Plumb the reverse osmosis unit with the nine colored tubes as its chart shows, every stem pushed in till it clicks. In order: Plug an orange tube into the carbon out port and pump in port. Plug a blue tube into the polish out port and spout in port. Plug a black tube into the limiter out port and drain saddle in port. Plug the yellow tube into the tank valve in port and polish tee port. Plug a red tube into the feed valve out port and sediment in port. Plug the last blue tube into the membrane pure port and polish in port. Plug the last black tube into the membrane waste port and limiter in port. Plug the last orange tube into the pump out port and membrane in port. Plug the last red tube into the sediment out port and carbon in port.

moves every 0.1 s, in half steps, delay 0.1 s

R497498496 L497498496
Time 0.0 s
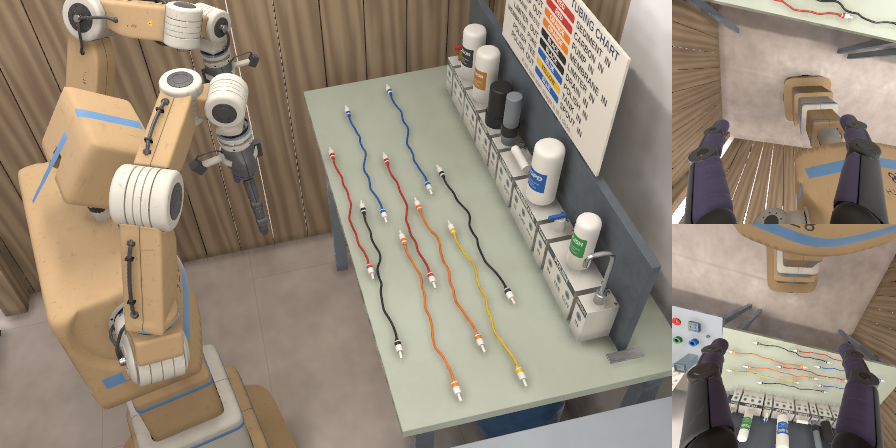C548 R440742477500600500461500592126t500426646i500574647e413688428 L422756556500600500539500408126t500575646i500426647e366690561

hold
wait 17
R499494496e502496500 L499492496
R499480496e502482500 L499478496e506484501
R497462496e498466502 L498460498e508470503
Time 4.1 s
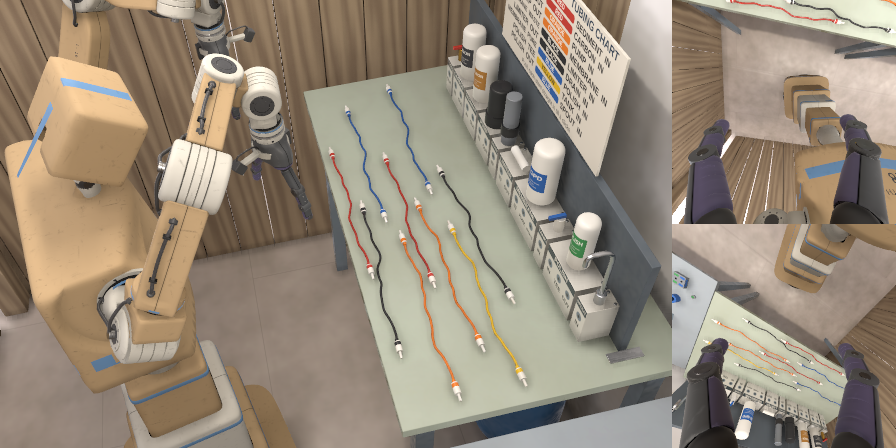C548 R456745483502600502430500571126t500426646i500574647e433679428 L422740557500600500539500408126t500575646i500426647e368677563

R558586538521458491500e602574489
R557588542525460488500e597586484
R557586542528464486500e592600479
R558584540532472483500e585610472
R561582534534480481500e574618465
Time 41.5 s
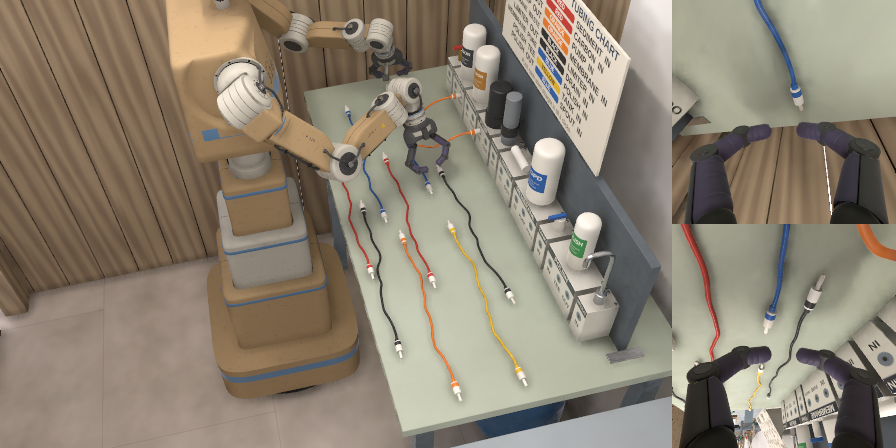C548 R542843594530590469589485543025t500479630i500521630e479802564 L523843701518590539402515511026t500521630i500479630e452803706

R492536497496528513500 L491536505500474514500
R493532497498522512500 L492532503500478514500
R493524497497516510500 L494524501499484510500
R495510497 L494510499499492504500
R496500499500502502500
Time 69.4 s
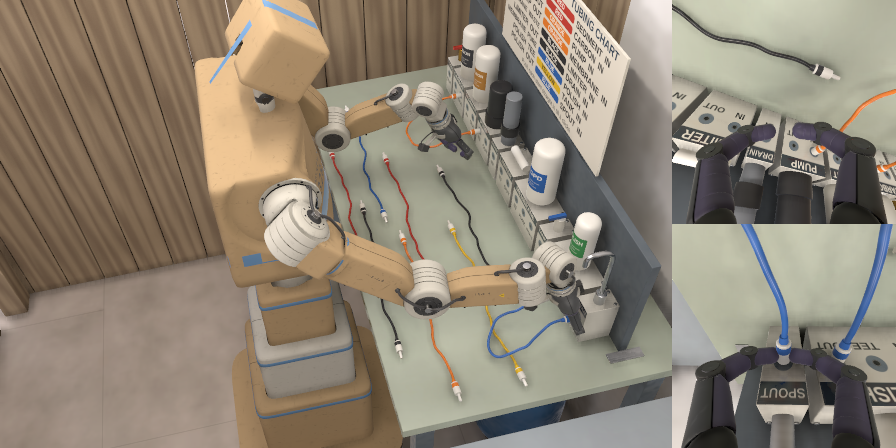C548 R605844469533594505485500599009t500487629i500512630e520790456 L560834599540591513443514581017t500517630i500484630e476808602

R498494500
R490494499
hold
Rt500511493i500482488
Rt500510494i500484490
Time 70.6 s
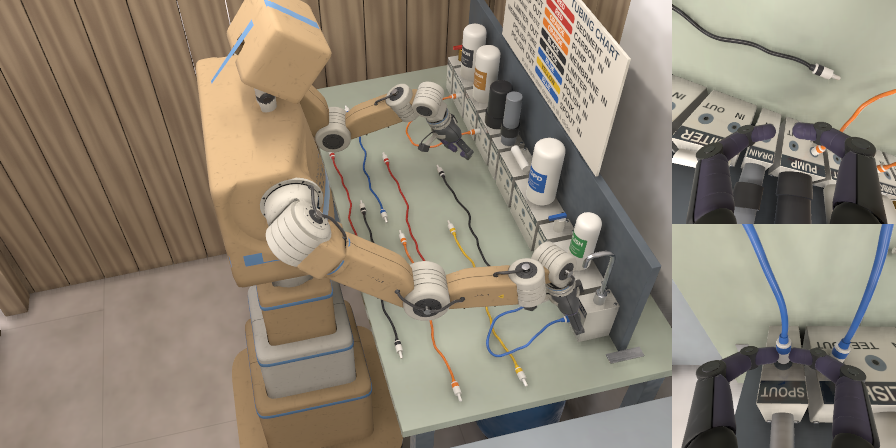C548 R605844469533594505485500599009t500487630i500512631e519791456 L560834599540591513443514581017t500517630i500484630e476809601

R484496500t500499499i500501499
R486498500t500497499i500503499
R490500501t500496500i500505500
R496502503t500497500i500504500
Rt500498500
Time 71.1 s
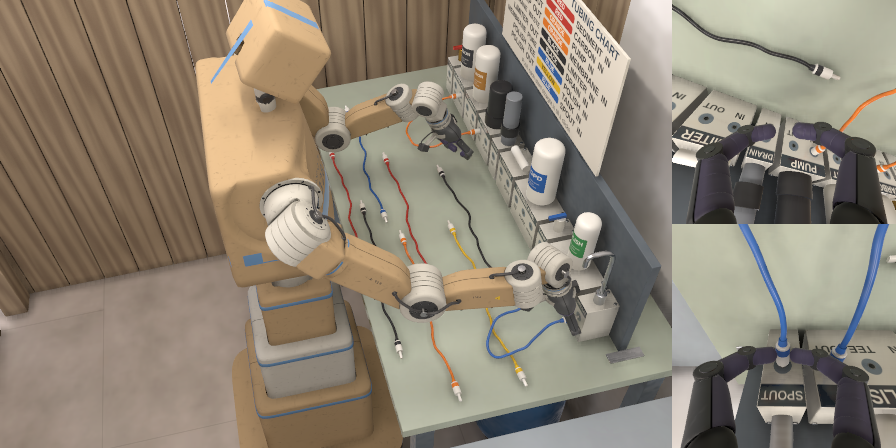C548 R603844469533594505485500599014t500484629i500514630e518793456 L560834599540591513443514581017t500517630i500484630e476809601

hold
Rt500499500
R496496501
hold
hold
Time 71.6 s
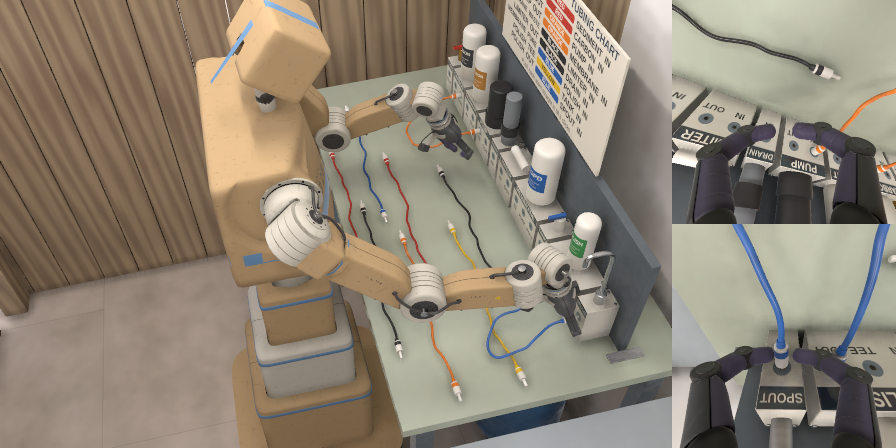C548 R603845469533594505485500599019t500481629i500517630e518793456 L560834599540591513443514581017t500517630i500484630e476808601

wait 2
Rt500505501i500495501
hold
Rt500500501i500495500
Rt500498500i500494500
Rt500502498i500495497
Rt500510495i500489493
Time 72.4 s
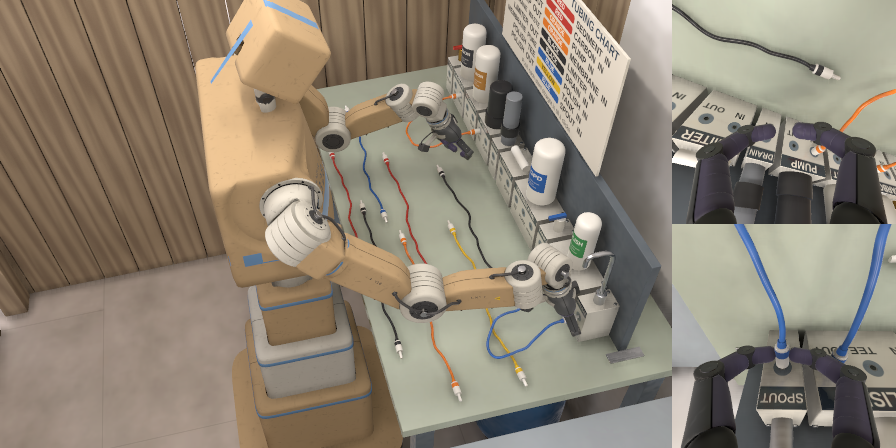C548 R603845469533594505485500599013t500483631i500512631e518793456 L560834599540591513443514581017t500517630i500484630e476808601

Rt500515491i500482487
Rt500515491i500481486
Rt500515491i500480486
Rt500514492i500479486
R500494502
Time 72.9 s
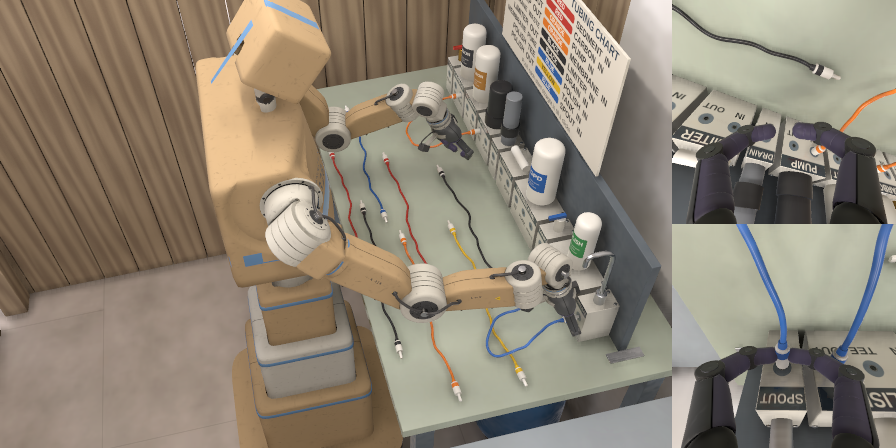C548 R603845469533594505485500599008t500486629i500511630e518793456 L560834599540591513443514581017t500517630i500484630e476808601

R509494505
R515494506
R519494505
R521494505
hold
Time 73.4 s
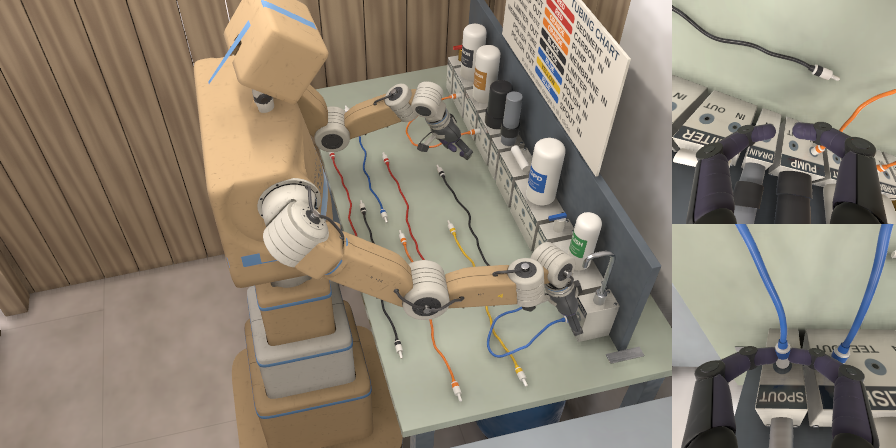C548 R604845469533594505485500599008t500486628i500511630e520790456 L559834598540590513443514581017t500517630i500484630e476808601

R505494505
R494494503
R490496501
hold
hold
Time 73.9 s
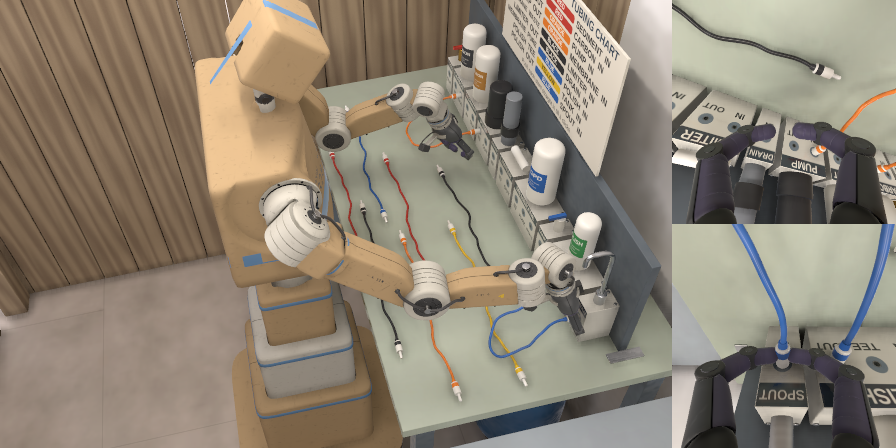C548 R605845469534594505485500599008t500486629i500511630e519791456 L560834599540591513442514581017t500517630i500484630e476808602

R494496503
Rt500510495i500483490
Rt500504498i500494497
Rt500499500i500501500
Rt500497500i500503500
Rt500497500i500503500
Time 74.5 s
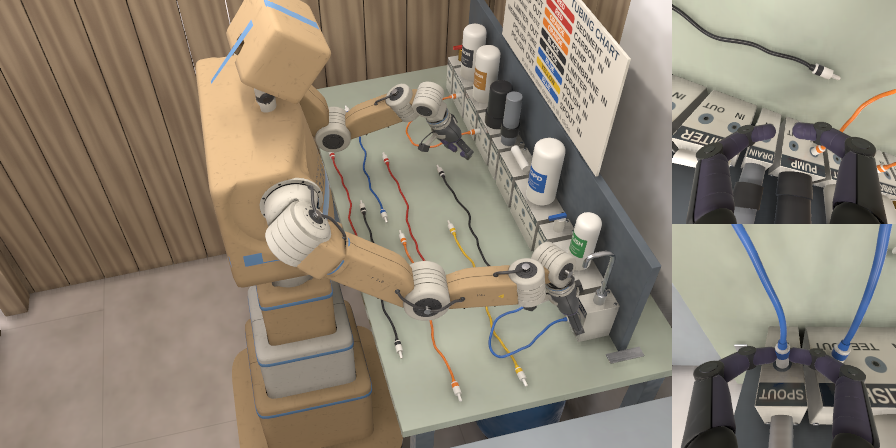C548 R605845469533594505485500599011t500484629i500512631e519791456 L560834599540591513443514581017t500517630i500484630e476808601

hold
hold
hold
R494492501500502500500
R489480506
R480468515502504500500
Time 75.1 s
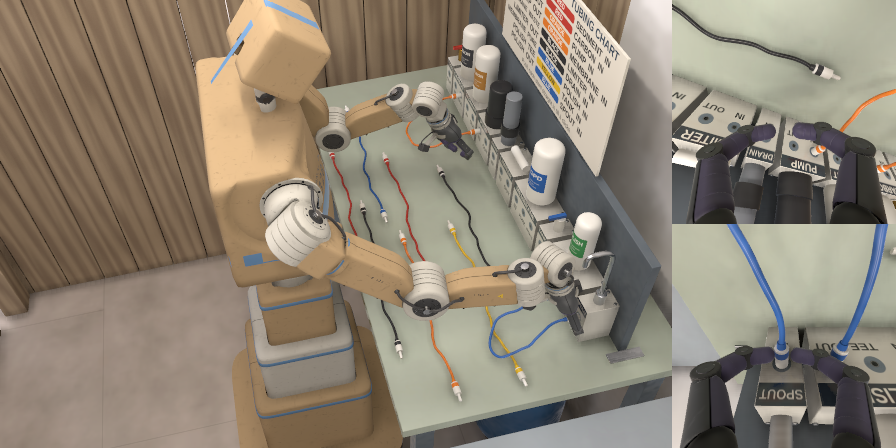C548 R604844470533594505486500599016t500482629i500515631e519792456 L560834599540591513443514581017t500517630i500484630e476808601

R463464538504514497500i500501499
R444470561507524495500t500501499i500502499
R434478576509528495500t500501500i500502500
R433484580509530495500
R431486583509532495500
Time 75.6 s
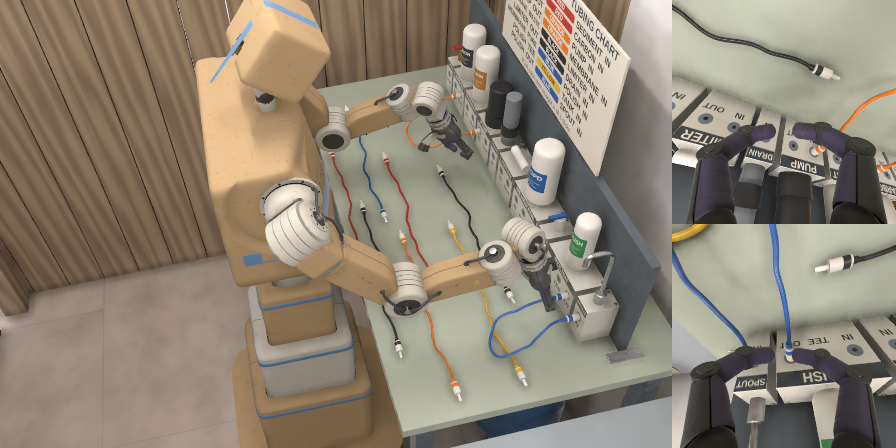C548 R592837483538592504504494600017t500482629i500516630e510801464 L560834599540591513443514581017t500517630i500484630e476808601

R433486579509530495500t500500501
R445488565510524497500
R461492548508518499500
R479496525
R491498507500502500500
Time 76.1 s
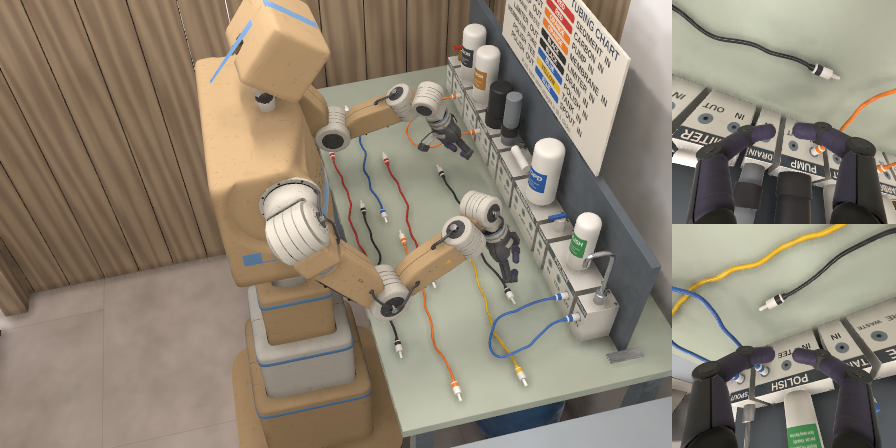C548 R578834500542591502526486596017t500482630i500516630e500808468 L560834599540591513443514581017t500517630i500484630e476808601

hold
hold
R498496500
hold
B501497505
B503490519
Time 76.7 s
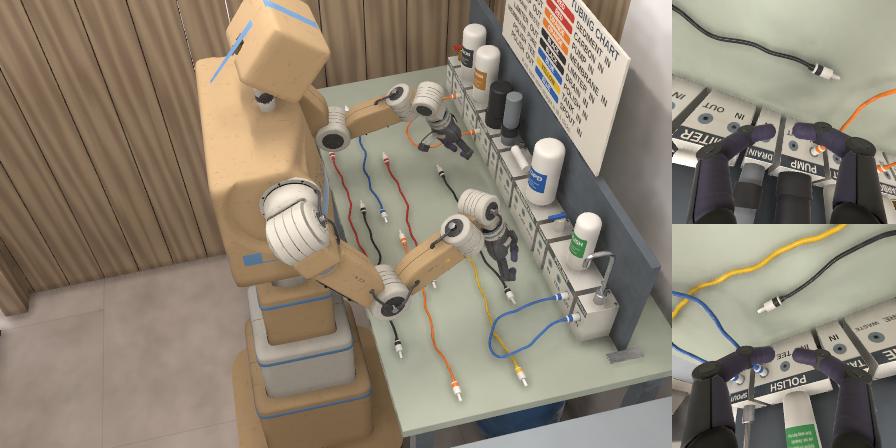C548 R578834500542591501526487596017t500482630i500516630e500808468 L560834599540591513443514581017t500517630i500484630e476808601

B506482532
B507481534
B505486524
hold
hold
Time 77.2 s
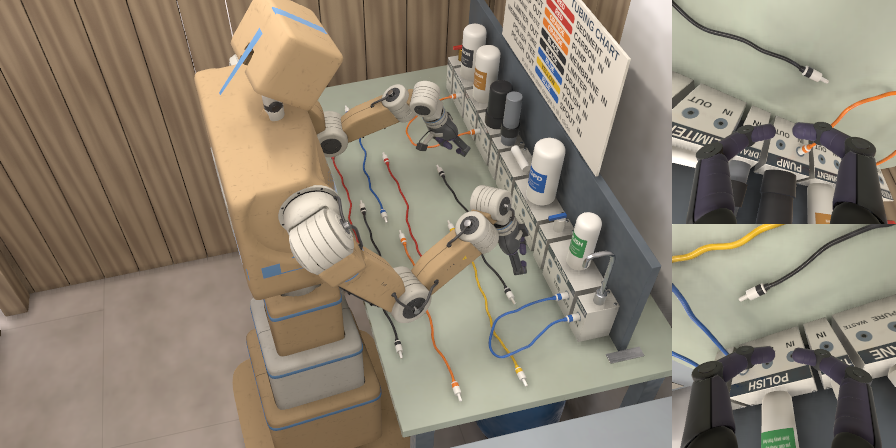C548 R584835506542591505517486598017t500482630i500516630e509808467 L557834602539591517435513575017t500517630i500484630e473808597

hold
hold
hold
hold
hold
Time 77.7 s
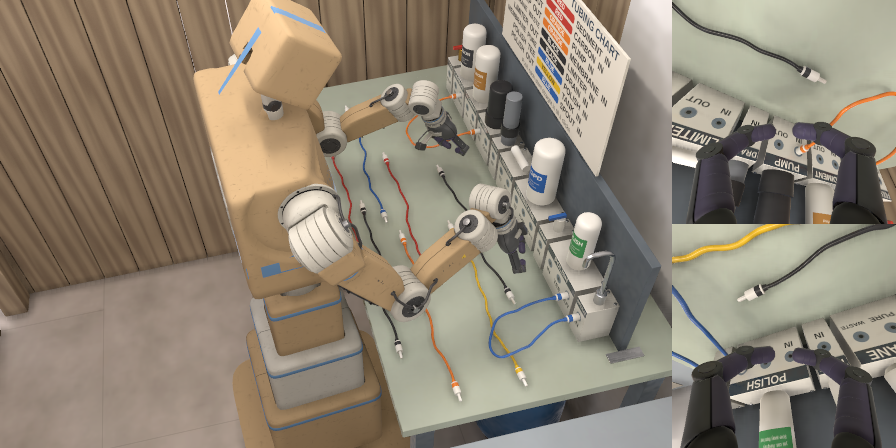C548 R584834506542591505517487598017t500482630i500516630e510808467 L557834602539591517435514575017t500517630i500484630e473808597

hold
R496500499500508500500t500496500i500505500 L496500501500492500500t500504500i500495500
R495504497500516500500 L494502501500484500500
R493506495500524500500 L492506501500478500500
R491506493500530498500 L492508501500470498500
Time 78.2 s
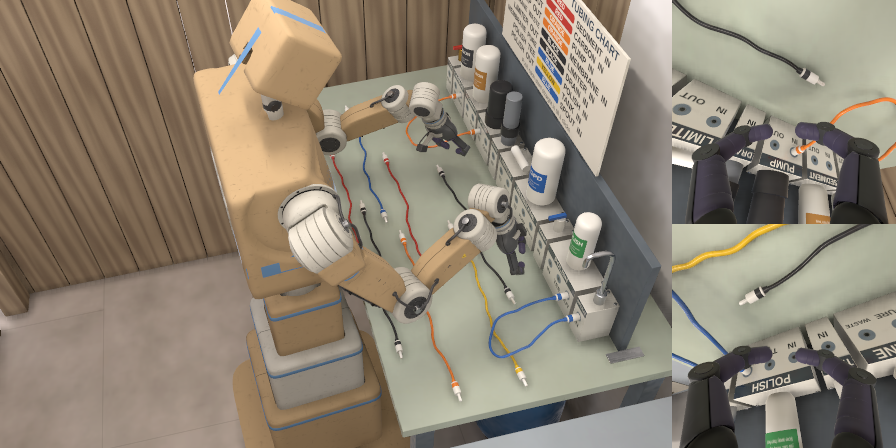C548 R583835506542591502525487596025t500479630i500520631e510808466 L556835603537591520429514569024t500520630i500480630e473808598

R491508493502534498500 L492508503500468498500t500501500
R491510493502536500500 L490508503500466500500
R491510493500536500500 L490510503500466500500
R493508493500534500500 L492510503500468498500
R491510493500532500500 L492508503500468498500
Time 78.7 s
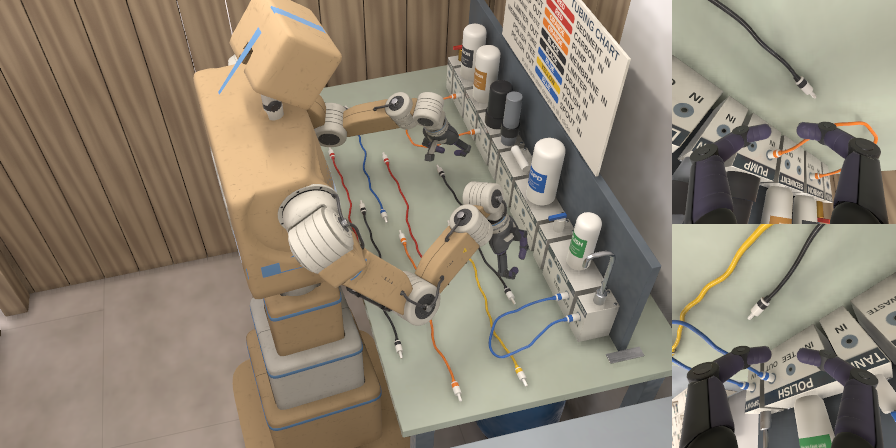C548 R582838504542590489552486584026t500479630i500521631e514806462 L554838604531590530413514547026t500522630i500479630e474806603

R491508495502534500500 L490508501500468500500
R491508493502534500500 L490510503500468500500
R491510493500534500500 L490510503500466500500
R493510495500534498500 L490508503500466500500
R493510495500534500500 L492508501500468498500
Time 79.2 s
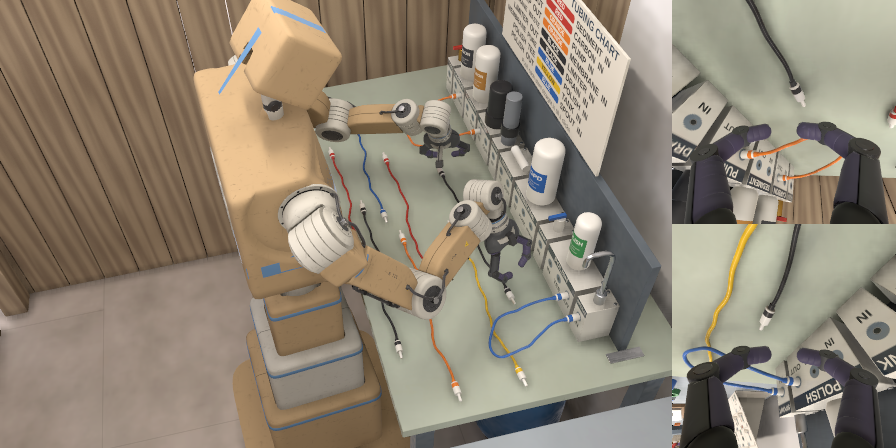C548 R580842502536590476578485561026t500479630i500521631e517804463 L552842605519590539402515515027t500522630i500479630e477804605

R491510493500534502500 L492512501500468500500
R491516493498532502500 L492516503501468504500
R493528493497532508500 L492528503499470510500
R493536495496528513500 L494536503498474514500
R493532495496522513500 L494532501498480512500
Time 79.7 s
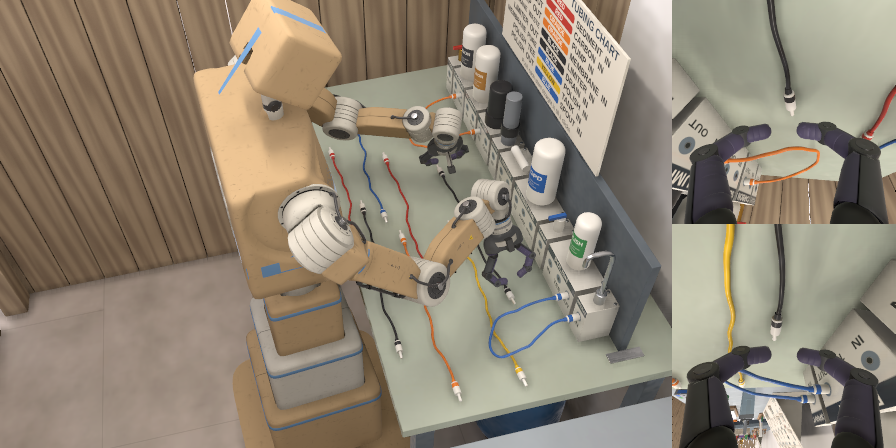C548 R578848500522591465594490534026t500479630i500521631e519800469 L550848606503591542402510485027t500522630i500479630e482800602

R495524497497516510500 L494522499497486508500
R496510499 L494510499499492504500
R496500499500502500500
hold
hold
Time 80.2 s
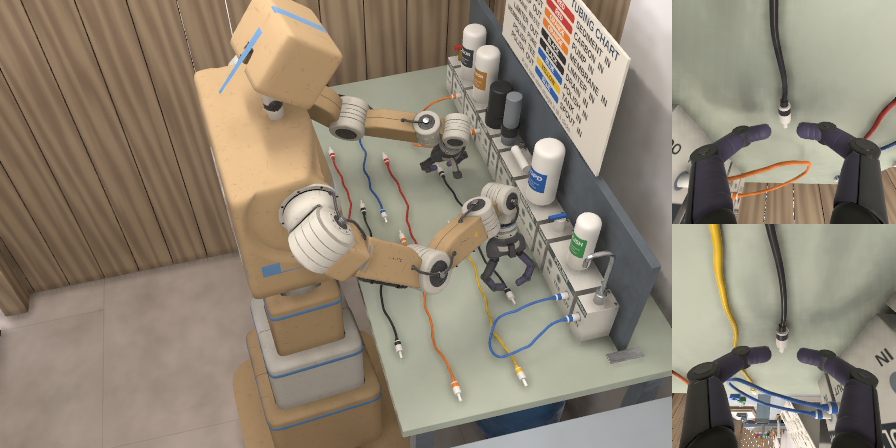C548 R577853499513591461597496524026t500479630i500521631e521797474 L549853606493591541403504475027t500522630i500479630e486797598

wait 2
R497496496
R497498494 L496496503
R497498496
hold
L498498498
hold
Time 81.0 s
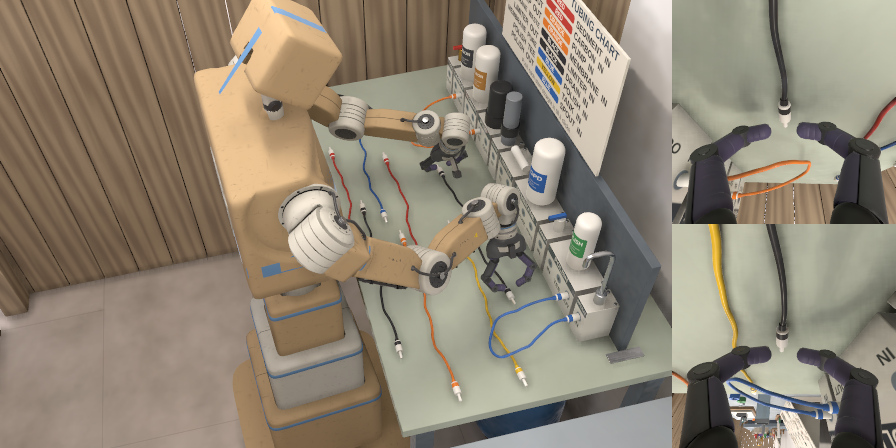C548 R577853499513591461597496525026t500479630i500521631e520798474 L549853607493591541403504476027t500522630i500479630e486797598

R498504498500500502500t500503499i500498499 L496504499t500498499i500502499
R498518498499500504500t500505499i500495498 L493518497499500504500t500495498i500507497
R498526500499500504500t500502500i500498500 L493526497t500498499i500503499
R498524500t500503499i500496499 L497524496499498504500t500496499i500507498
R498518500500500502500t500498501i500501501 L498520498t500501502i500498502
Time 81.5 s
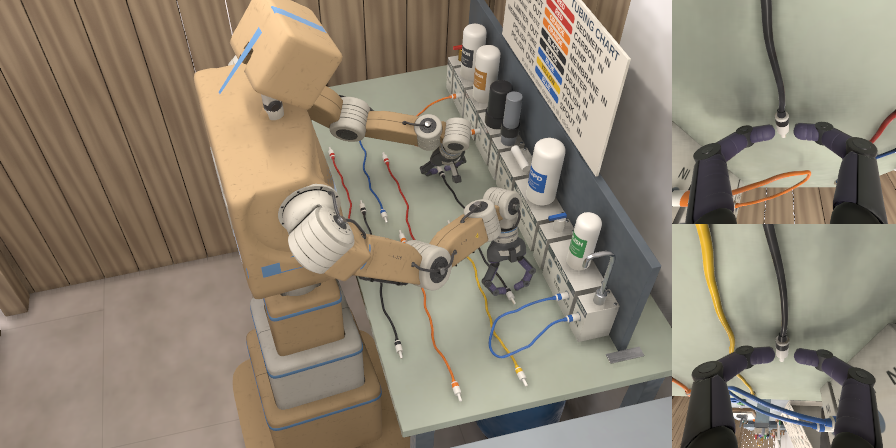C548 R577858499511591460597499524020t500482629i500518630e521796476 L549858606491591540403501475019t500518629i500483629e487797596

R498510498 L496510499
R498504498 L496504499
Lt500502501
Lt500503501i500498501
Lt500503502i500497502
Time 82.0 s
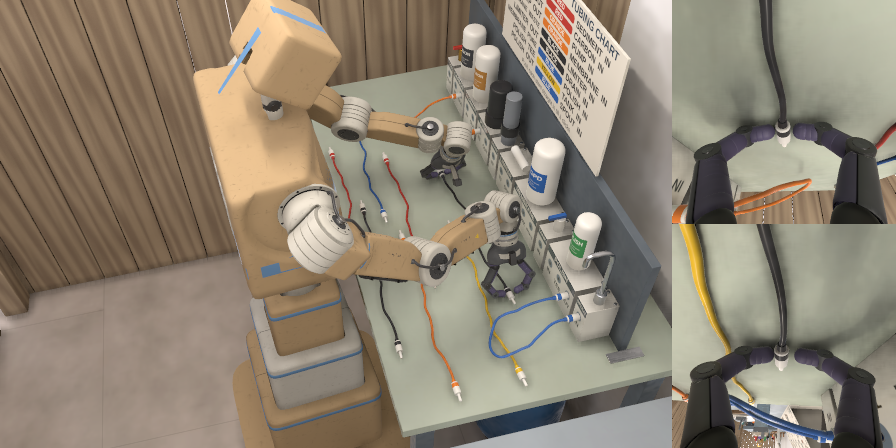C548 R578860499510591461597500525021t500481629i500519630e521795478 L549860606490591540403500475019t500518629i500483629e488796595

Ri500501501 Lt500503502
Rt500504501i500496501 Lt500496502i500503502
hold
Rt500504501i500496501 Lt500496501i500504501
Rt500503500i500495500 Lt500497501i500504501
Rt500498500i500495500 Lt500500499i500504498
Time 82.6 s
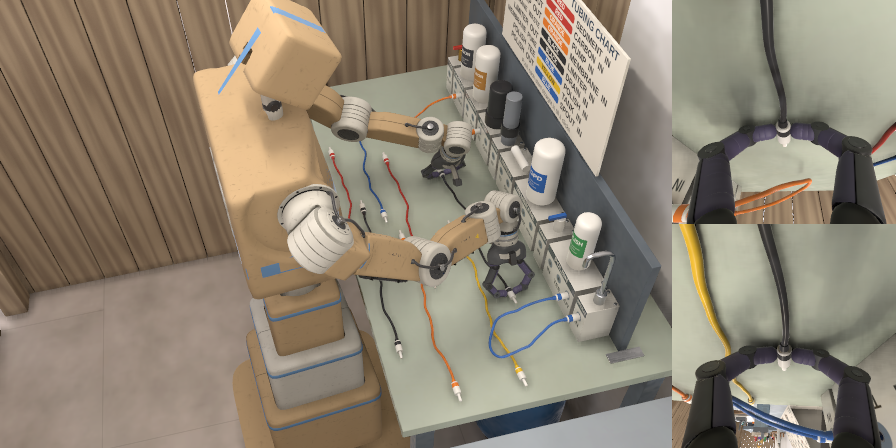C548 R578860499510591461597500525013t500485630i500515630e521795478 L549860606490591539403500475013t500514629i500485630e488796595

Rt500500499i500496498 Lt500495496i500511494
Rt500506496i500489493 Lt500490493i500518488
Rt500512493i500483489 Lt500488493i500519488
R496492499t500513493i500482489 L496492499500502500500t500488494i500519490
R496480499500498498500t500510496i500486493 L496482499500502498500
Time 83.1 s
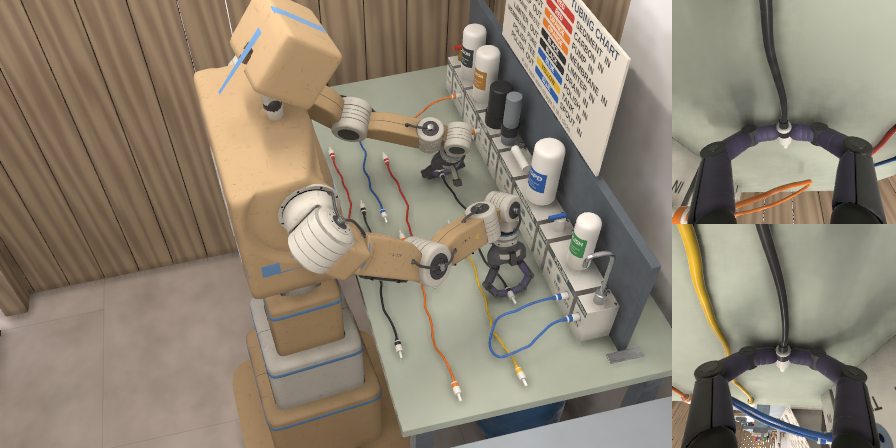C548 R578860499510591461597500525009t500486628i500512629e521795478 L549860606490591539403500475009t500513628i500488628e488796595

R496462499501494494500t500505498i500491496 L496462501501508492500t500489495i500517491
R496444501504486487500t500504498i500491496 L496442501502516486500t500493497i500512494
R494440503506480485500t500505497i500490495 L496438499504522485500t500495497i500509495
R494446503504476487500t500507496i500488493 L497446496504528487500t500493496i500511493
R497460505503472492500t500509495i500486492 L501462496501532494500t500491495i500513492
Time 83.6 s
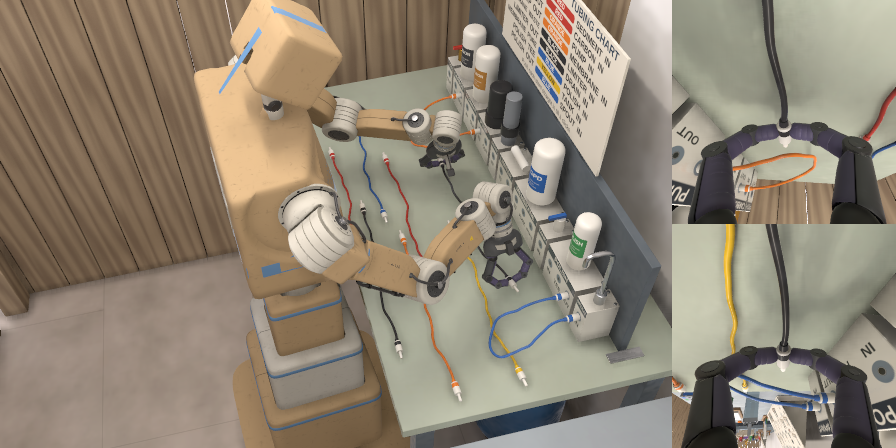C548 R577849500523591466593490536009t500486629i500512630e519800470 L549848605505591541401510489009t500513629i500488630e482801601

R499472508501470496500t500510494i500484490 L504472497500534498500t500490494i500515491
R499478510500468498500t500509495i500485491 L504478497500536500500
R497480508500468500500t500505497i500491495 L504480497500534500500t500495497i500509495
R497480508500468500500t500505498i500492496 L502480498500534500500i500508496
R499480508500466500500 L504480497502536500500
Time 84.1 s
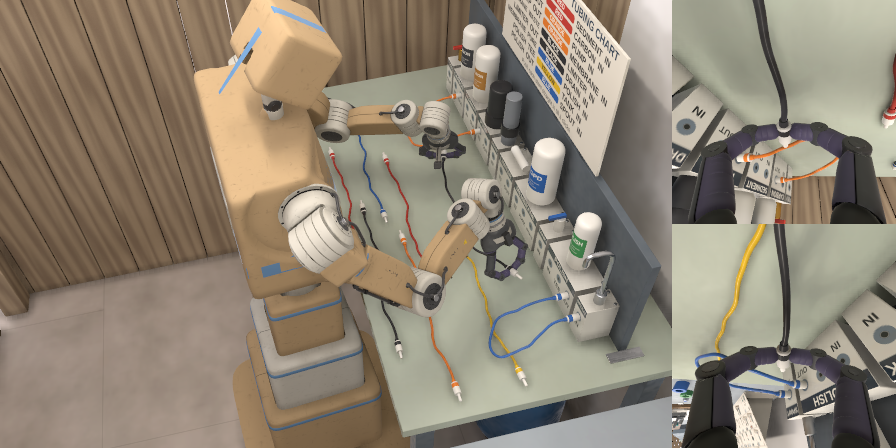C548 R578843502534591475580487559009t500487629i500512630e517803464 L551843605518591538402512518009t500513629i500488630e477804604

R498482512500468500500 L506484497502536500500
R498486516500468500500 L507488495502536502500
R499490520498468500500 L509490493503534504500
R499492520496466501500 L511492492502534502500
R499492522496466501500 L511494492502536502500
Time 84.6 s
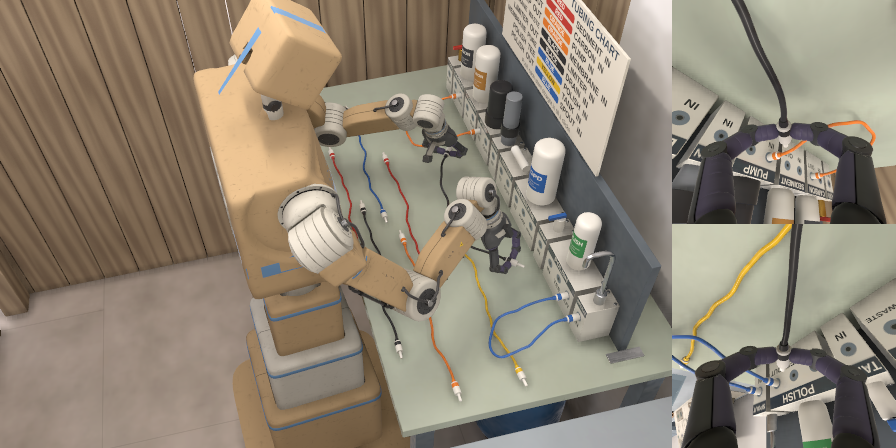C548 R578839507540591486555488583009t500486629i500512630e514805464 L554839603530590531415510552010t500514629i500488630e474806603

R499492524498468500500 L511494494504536501500
R499492524498468500500 L511494494505536503500
R501492522496466501500 L511496492505536503500
R501492522496466501500 L511496492502536502500
R499492522498466500500 L511494492502536502500
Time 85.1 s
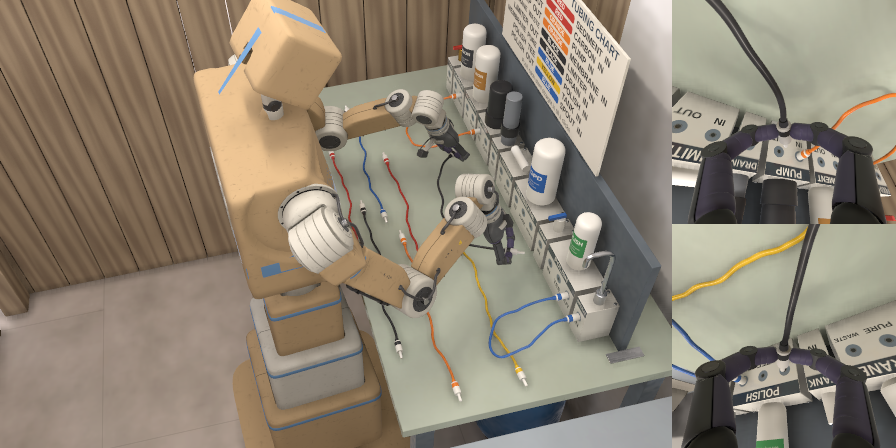C548 R578837514542591496526492596009t500486629i500512630e513806467 L557838602537590522438506578010t500514629i500488630e474807601

R499494522498468500500 L511492492504534501500
R499494522496468501500 L513492494504534501500
R499492522496468501500 L513494492503536504500
R499492524496468501500 L511494492505534503500
R501494520498470500500 L511494494504530501500
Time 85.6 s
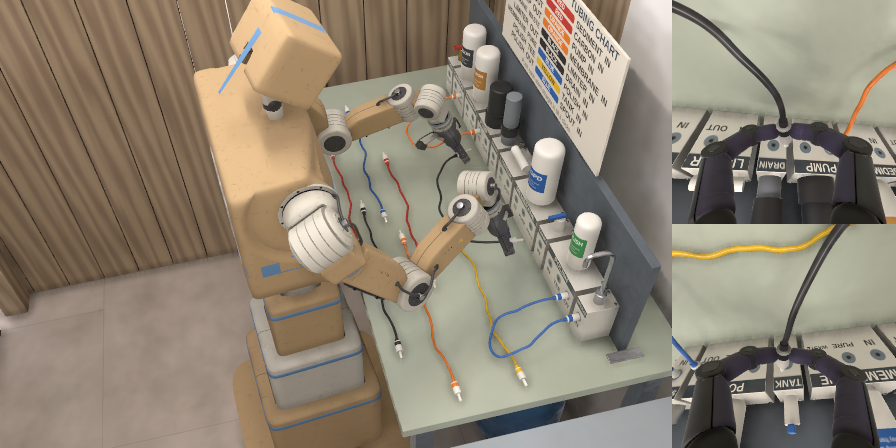C548 R579836520541591506499494600009t500486629i500512630e511806471 L561837600540591513464502593010t500514629i500488630e476807596

R498494514498478500500 L508494497502524502500
R497494508498486500500 L503494495500516500500
L499496496500506500500
hold
hold
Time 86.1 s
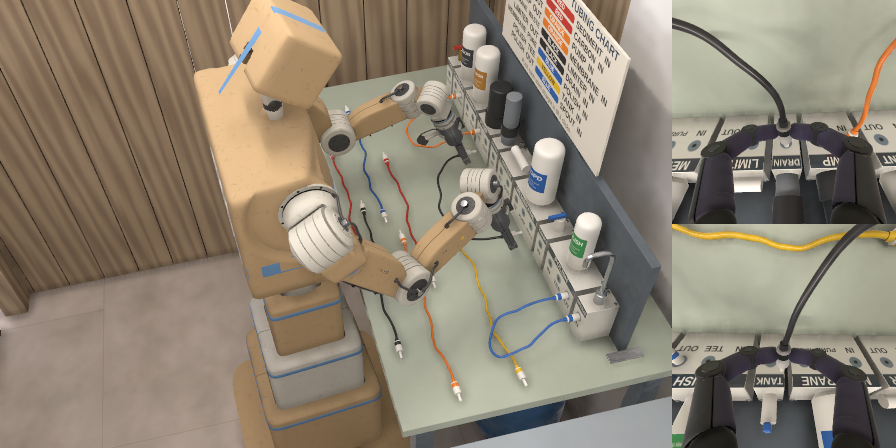C548 R579836524539591511481496598009t500486629i500512630e511805474 L563837599541591507482500598010t500513629i500488630e478805594

hold
hold
hold
hold
hold
hold
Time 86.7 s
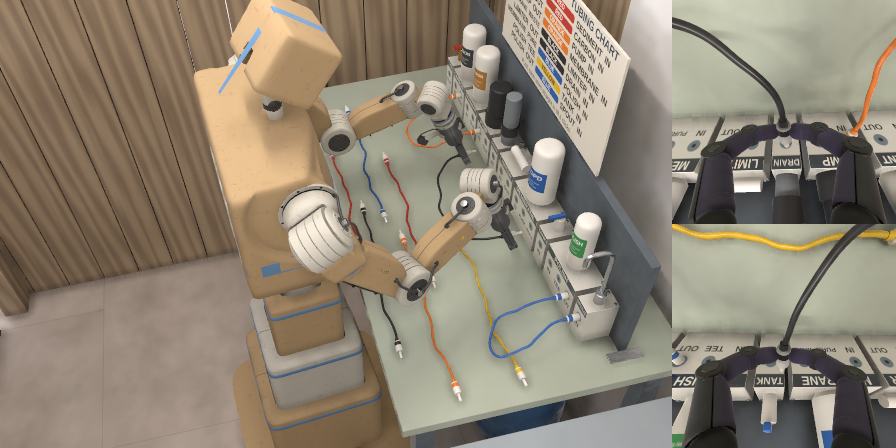C548 R579836524539591511481496598009t500486629i500512630e511805474 L563837599541591507482500598010t500513629i500488630e478805594

hold
hold
hold
hold
hold
hold
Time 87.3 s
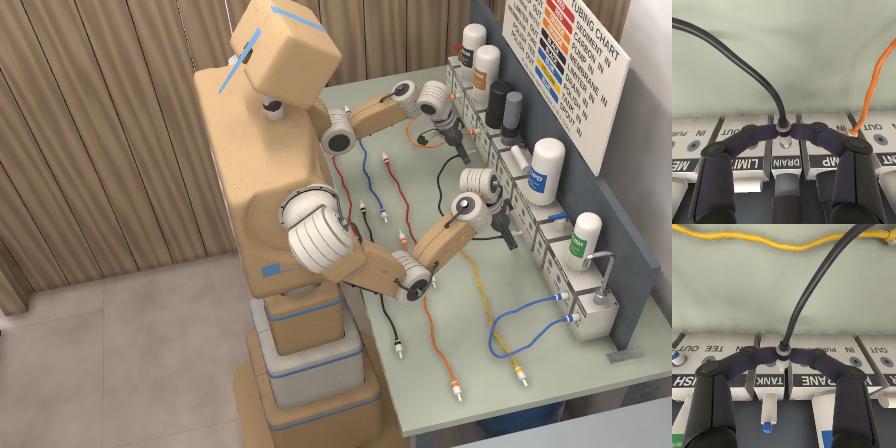C548 R579836524539591511481496598009t500486629i500512630e511805474 L563837599541591507482500598010t500513629i500488630e478805594

hold
hold
hold
hold
hold
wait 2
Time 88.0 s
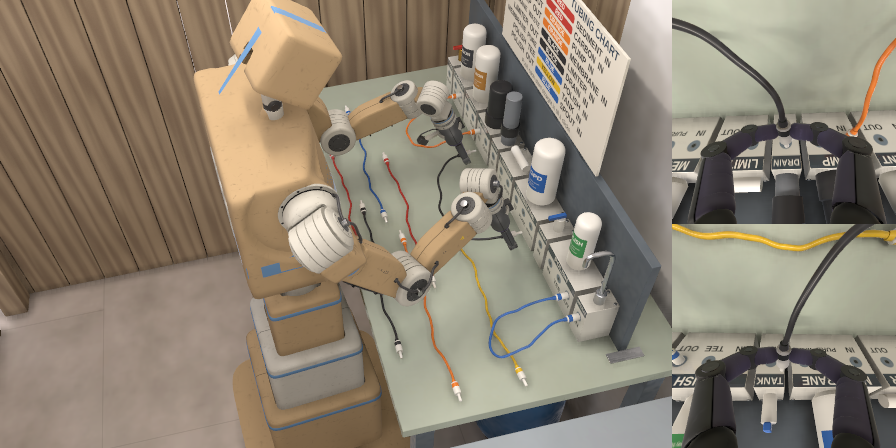C548 R579836524539591511481496598009t500486629i500512630e511805474 L563837599541591507482500598010t500513629i500488630e478805594

hold
hold
hold
hold
L512504502500504502500t500495498i500509494
